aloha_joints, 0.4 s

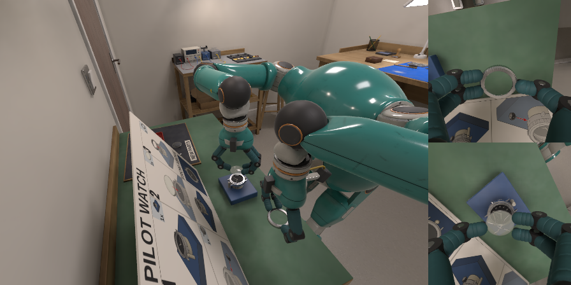R joints 123 33 -68 95 100 -96 -55, 432 64 78, -2 2 -100, -83 56 3, 30, tips 0 -24 129, 12 23 131, -12 23 131. L joints 118 89 -71 122 -71 93 140, 423 251 92, 0 0 -100, 20 98 0, 39, tips 0 28 129, 12 -28 130, -12 -28 131. Torso joints 372. Base. Camera 622 446 479, -26 -78 -57, -93 35 -5
[2.056, 1.549, -1.243, 2.133, -1.241, 1.630, 2.444, 0.31, 0.000, 0.028, 0.129, 0.012, -0.028, 0.130, -0.012, -0.028, 0.131, 2.154, 0.572, -1.187, 1.655, 1.752, -1.679, -0.965, 0.24, 0.000, -0.024, 0.129, 0.012, 0.023, 0.131, -0.012, 0.023, 0.131, 0.372, 0.000, 0.000, 0.000]

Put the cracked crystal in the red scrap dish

[2.055, 1.550, -1.243, 2.133, -1.241, 1.628, 2.442, 0.20, 0.000, 0.020, 0.126, 0.012, -0.022, 0.129, -0.012, -0.021, 0.129, 2.124, 0.779, -1.155, 1.741, 1.792, -1.720, -1.076, 0.12, 0.000, -0.018, 0.127, 0.012, 0.017, 0.129, -0.012, 0.018, 0.128, 0.373, 0.000, 0.000, 0.000]
